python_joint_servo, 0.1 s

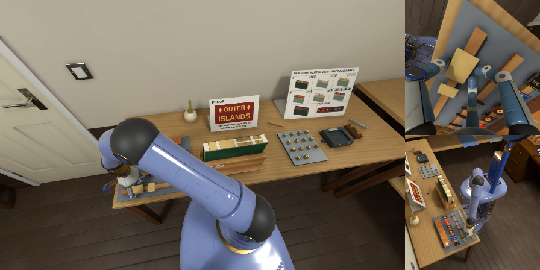R joints -57 51 -1 96 1 34 56, 328 412 825, -1 0 -100, 100 -1 -1, 40, tips 0 -56 147, 12 7 146, -12 7 147. Torso joints 581. Base. Head -10 54. Camera 12 139 1596, 58 -10 -81, -18 -98 0
arm.servo_j([-0.999, 0.885, -0.011, 1.673, 0.025, 0.588, 0.979])
arm.gripper.move(0.040)
arm.move_thumb(0.000, -0.056, 0.147)
arm.move_index(0.012, 0.007, 0.146)
arm.move_middle(-0.012, 0.007, 0.147)
torso.move(0.581)
base.move(0.000, 0.000, 0.000)
head.move(-0.176, 0.941)

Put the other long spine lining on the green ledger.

arm.servo_j([-0.999, 0.883, -0.011, 1.676, 0.025, 0.586, 0.978])
arm.gripper.move(0.039)
arm.move_thumb(0.000, -0.054, 0.147)
arm.move_index(0.012, 0.006, 0.146)
